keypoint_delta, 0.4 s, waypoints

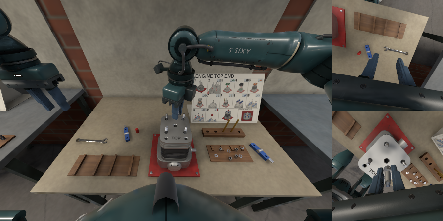R 38 258 278, 0 100 1, 52 -1 85, 18. L -333 212 263, 1 100 -1, -100 1 3, 40. Base. Head 0 41. Camera 528, 0 66 75, 100 0 0

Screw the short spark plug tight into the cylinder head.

R498517499508499514490499485 L500500500
